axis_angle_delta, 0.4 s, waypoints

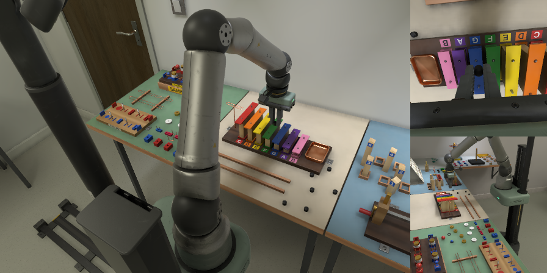R 529 13 160, 0 0 -100, 2 100 0, 13. Base. Camera -235 -284 810, 59 48 -65, 55 -83 -12

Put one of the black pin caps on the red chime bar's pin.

position: 6.2 9.3 0.1; rotation: 0.83 -0.56 0.01 0.3; gripper: 0.0
base: 0.0 0.0 0.0
